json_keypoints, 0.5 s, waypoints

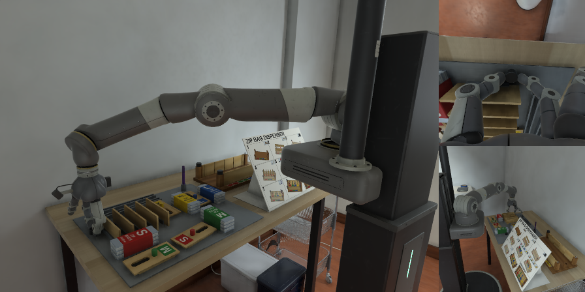R 478 642 30, 0 0 -100, 98 18 0, 24, tips 0 -26 176, 30 125 157, 0 22 178, -30 124 157. Base. Camera -404 749 493, 81 -54 -24, -55 -84 2
{"arm": {"points": [478.1, 642.0, 149.8, 456.8, 637.6, 29.8, 500.0, 645.5, 29.9], "thumb": [0.0, -25.6, 175.8], "index": [30.3, 124.7, 157.1], "middle": [0.0, 21.5, 178.4], "ring": [-30.3, 124.4, 156.6]}, "base": [0.0, 0.0, 0.000]}

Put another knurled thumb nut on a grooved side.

{"arm": {"points": [478.4, 641.2, 159.8, 465.4, 638.3, 39.8, 491.8, 643.1, 39.8], "thumb": [0.0, -18.4, 173.1], "index": [30.3, 114.9, 164.9], "middle": [0.0, 10.1, 173.9], "ring": [-30.3, 115.7, 164.1]}}
